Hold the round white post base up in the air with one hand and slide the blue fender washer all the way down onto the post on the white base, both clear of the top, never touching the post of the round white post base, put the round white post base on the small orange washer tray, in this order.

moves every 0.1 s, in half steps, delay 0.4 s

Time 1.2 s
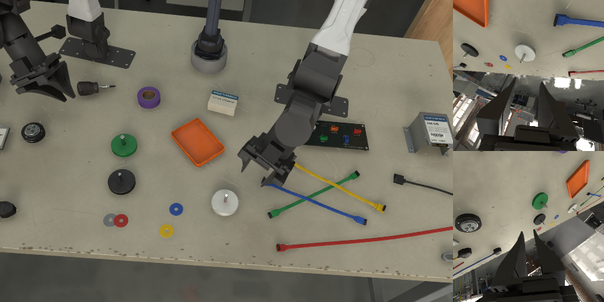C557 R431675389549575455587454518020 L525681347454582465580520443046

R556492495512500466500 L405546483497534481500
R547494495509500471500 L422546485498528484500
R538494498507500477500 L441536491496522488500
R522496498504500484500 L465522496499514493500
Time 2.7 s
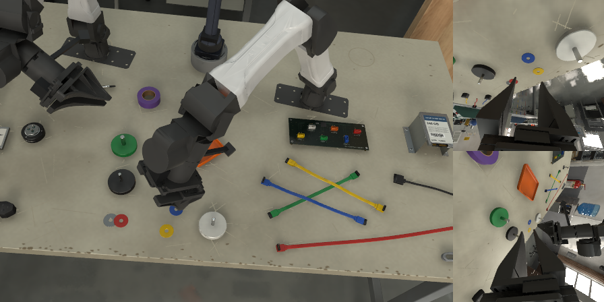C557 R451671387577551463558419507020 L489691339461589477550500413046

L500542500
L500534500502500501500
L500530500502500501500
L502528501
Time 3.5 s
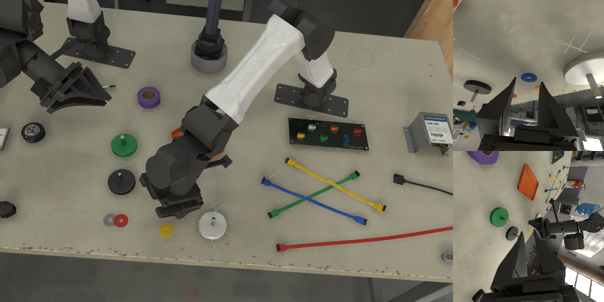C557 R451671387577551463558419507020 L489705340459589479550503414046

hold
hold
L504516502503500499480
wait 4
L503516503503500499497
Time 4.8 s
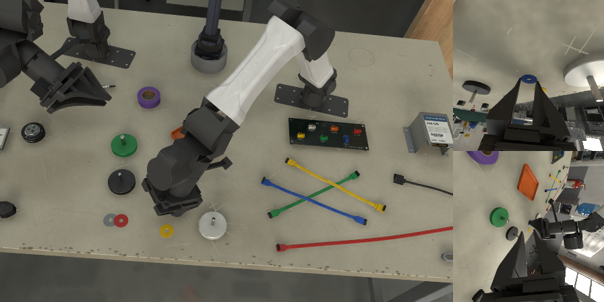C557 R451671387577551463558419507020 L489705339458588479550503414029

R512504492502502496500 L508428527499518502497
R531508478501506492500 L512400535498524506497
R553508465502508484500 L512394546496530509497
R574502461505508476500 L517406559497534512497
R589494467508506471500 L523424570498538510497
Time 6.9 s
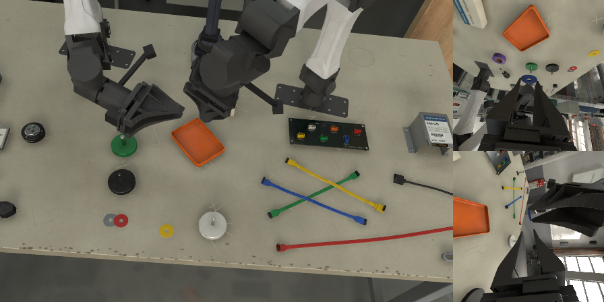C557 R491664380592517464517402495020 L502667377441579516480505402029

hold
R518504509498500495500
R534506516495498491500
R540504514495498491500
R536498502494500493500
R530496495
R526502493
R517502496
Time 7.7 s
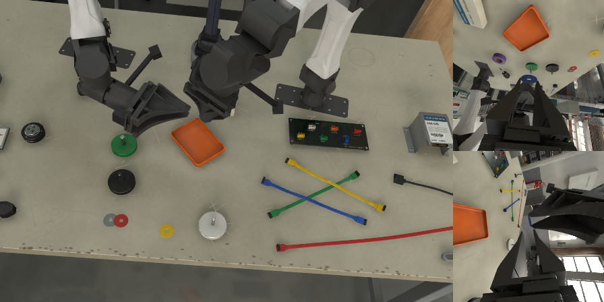C557 R496665382593513465513401497020 L502667377441579516480505402029

hold
hold
hold
hold
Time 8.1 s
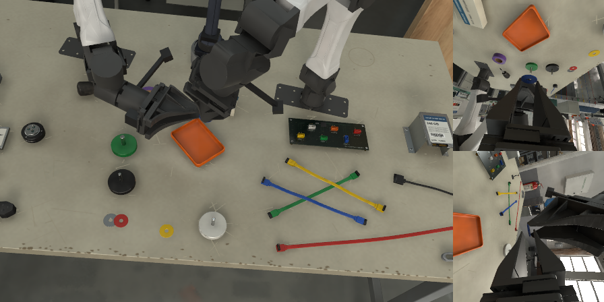C557 R501665381593511464511401499020 L502667377441579516480505402029

hold
hold
R503498497498500499480
hold
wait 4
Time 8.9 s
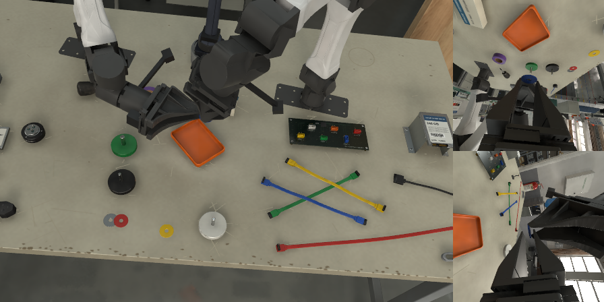C557 R501665381593511464511401499009 L502667377441579516480505402029

L499498502499500502513
hold
L500498500
hold
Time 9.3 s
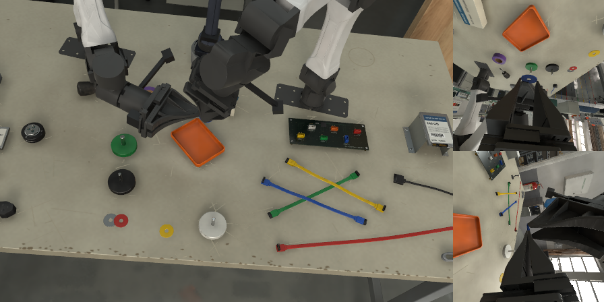C557 R501665381593510464511401500001 L502667377441579516480505402028

L514498497500498500533
L544496488499490497500
L560506470500480496500
L556522447500470494500
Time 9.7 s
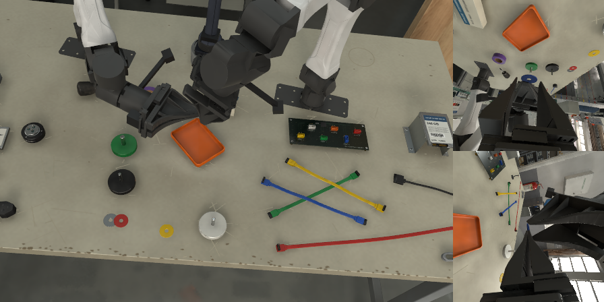C557 R501665381593510464511401500001 L503667377441579516480505402041

L536538428501464492500
L515544420499462493500
L504548415499462493500
L502552415501462492500
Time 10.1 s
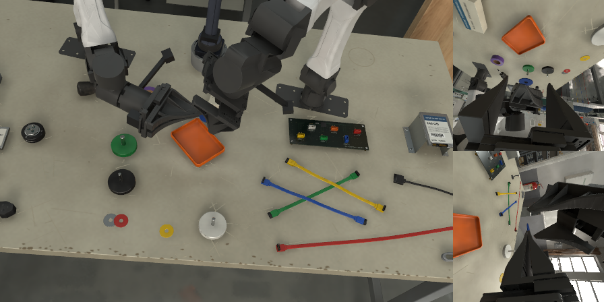C557 R501665381593510464511401500001 L509667374441580511487505401074

L502556415502462490500
L503554413501460492500
L503550417499462491500
L503546424499466493500
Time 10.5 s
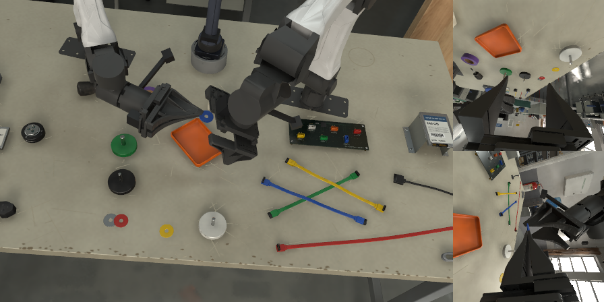C557 R502665381593510464511401500001 L513674359444583497512504401074

L500538435500472494500
L501530451502478496500
L500520468501484498500
L502510484
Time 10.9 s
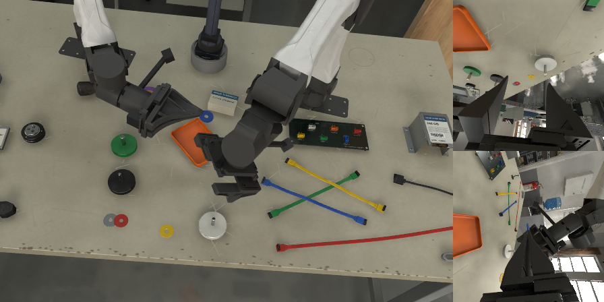C557 R501665381593510464511401500001 L514685343452586484537503407074

hold
hold
hold
hold
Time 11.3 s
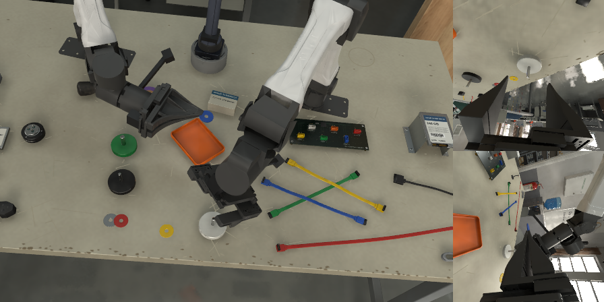C557 R502665381593510464511401500001 L514691333457588477551502414074

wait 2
L486528497501500498500
L476554497502502496500
L476564495502502496500
L484554498
L488544497
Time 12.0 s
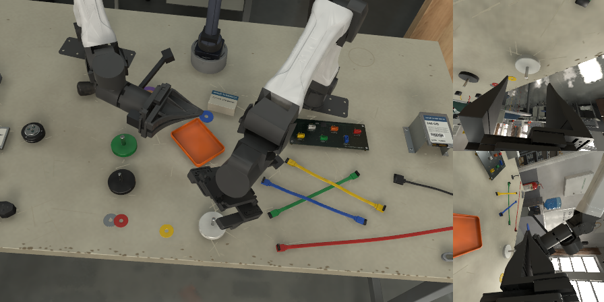C557 R502665381593510464511401500001 L514691333458588477552503415074

L492536499
L496526500
hold
hold
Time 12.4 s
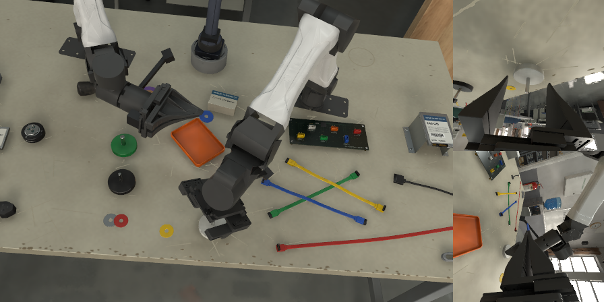C557 R501665381593510464511401500001 L510701331459588477551502414074

hold
L499508502501500498475
hold
hold
hold
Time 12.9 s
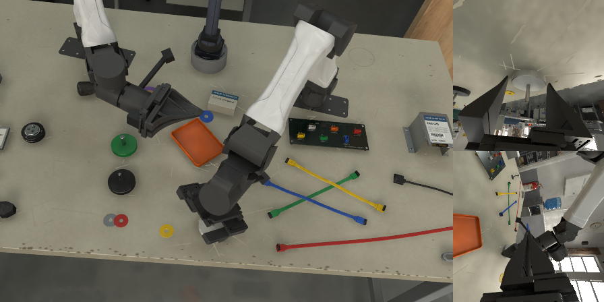C557 R502665381593510464511401500001 L509705331458588477551502414074

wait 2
L500476506499504502500
L498444516498510504500
L496416537498518506500
L494398547494522510500
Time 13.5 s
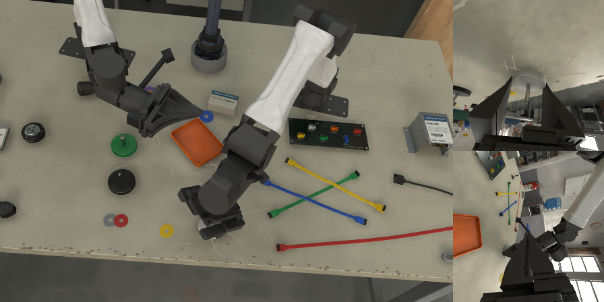C557 R502665381593510464511401500001 L509705331458588478551502414058

L492400563491526516500
L494418579492530519500
L500438595495532517500
L504450601496532516500
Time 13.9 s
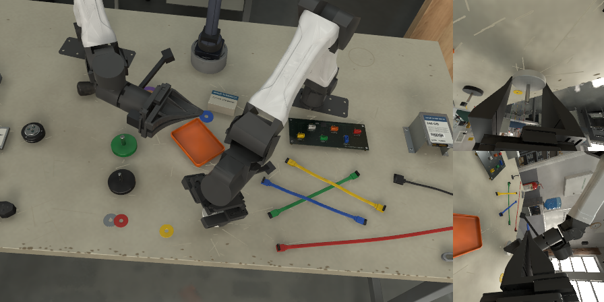C557 R502665381593510464511401500001 L510698338458590485544505410058

L504454603497532514500
L497454598497532514500
L479456584496530516500
L463464565496526516500
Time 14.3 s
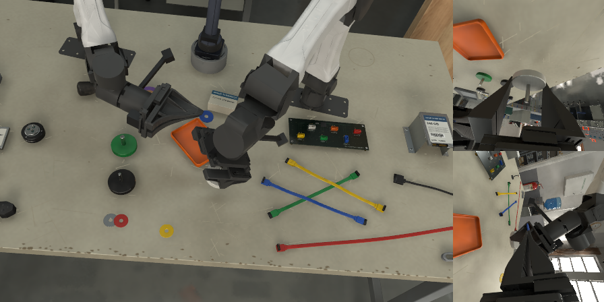C557 R502665381593510464511401500001 L511686355448585493525507403058

L450474532497518514500
L449480508495510511500
L459482494
hold
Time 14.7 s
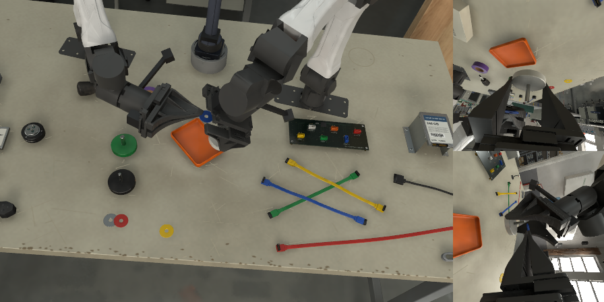C557 R502665381593510464511401500001 L511680374444583505505509401058

hold
hold
hold
hold
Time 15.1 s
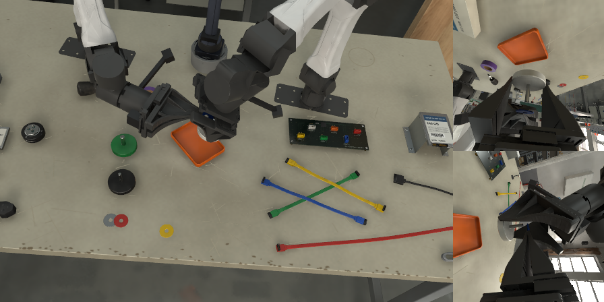C557 R502665381593510464511401500001 L505680378443581508499509400058

hold
R508506501503500499500
R516512502505500498500
R520514504
R518512503503502497500
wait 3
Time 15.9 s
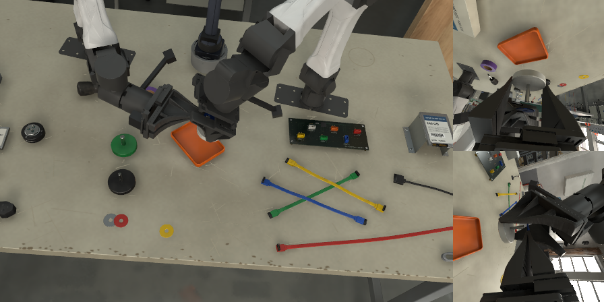C557 R503666381593510465510401498001 L505680378443581508499509400058

R502502501
hold
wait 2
R501504498
R501508498
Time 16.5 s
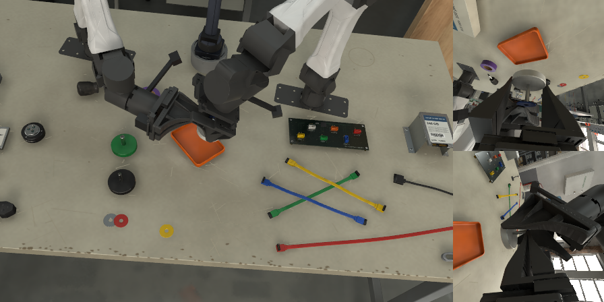C557 R505667382593510464509400497001 L505680378443581508499509400058

R500512500
R497512501
hold
hold
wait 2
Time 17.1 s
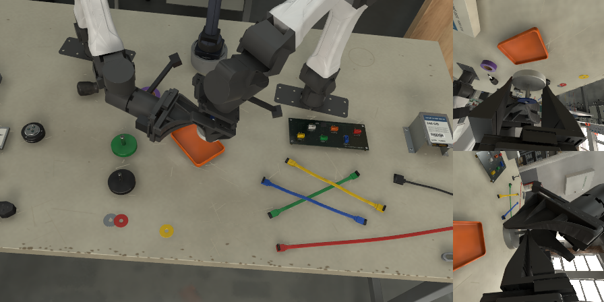C557 R505668381593510464509400497001 L505680378443581508499509400058

R498504499
hold
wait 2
R500500500500500504500
R501502498501500509500
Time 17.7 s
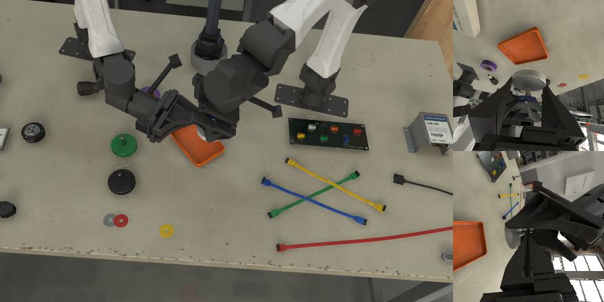C557 R505669381593510464509400497001 L505680378443581508499509400058

R499504497502500512500
R500504500502500512500
R500506500502500512500
R500506500502498512500
R499508502504498510500
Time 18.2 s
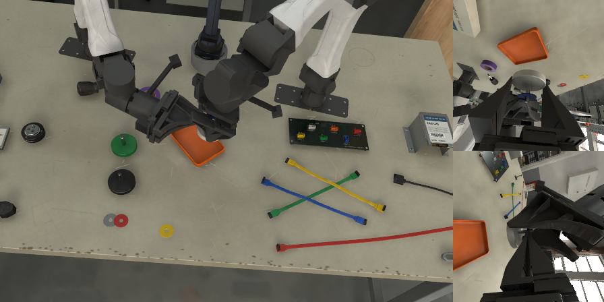C557 R505670381592513464512401496001 L505680378443581508499509400058

R499506502504500510500
R499504502
L485482490
hold
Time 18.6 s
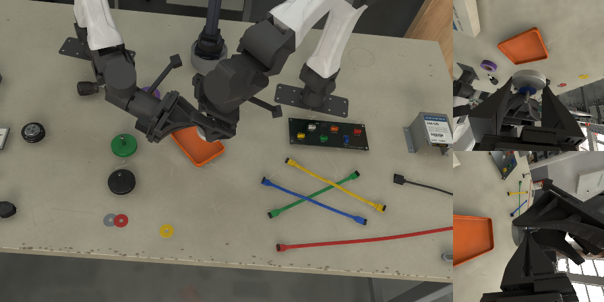C557 R505672381591521465520402493001 L505680378443581508499509400058

hold
hold
hold
hold
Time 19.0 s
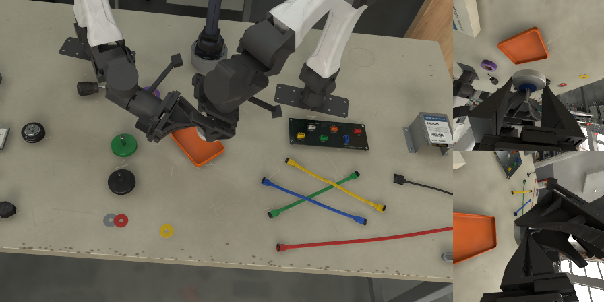C557 R505673381590526465524403492001 L505680378442581508499509400058

R499498502501498503510
R499496502501498503507
R503496503
hold
R501494498498500499500
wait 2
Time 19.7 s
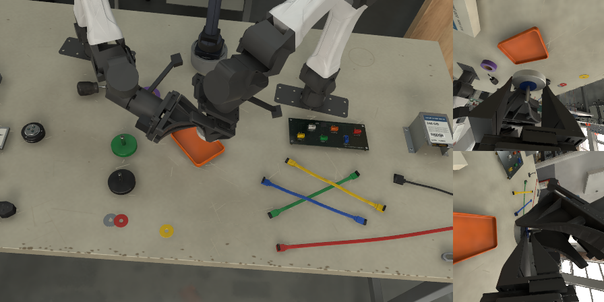C557 R505673382590527466525404491005 L505680378442581508499509400058

hold
R482490508
R459484516500500500500
R442478522500502500500
R431474522502506501535
R418472521502516501500 L484482491495502507500
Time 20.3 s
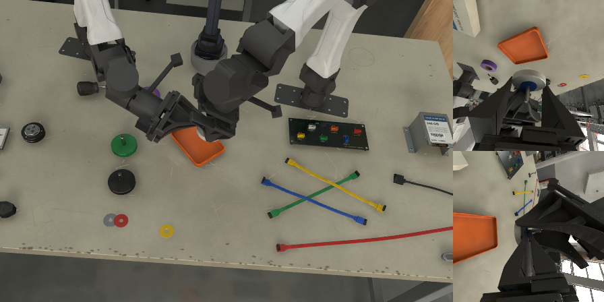C557 R504673382590527466525404491005 L505680378442581508499509400058

R409470521503524503500 L484484491
R408472519503526503500 L478494500491500501500
R419474514503524503500 L471506508489500495500
R435480510502520501500 L462522515488500493500
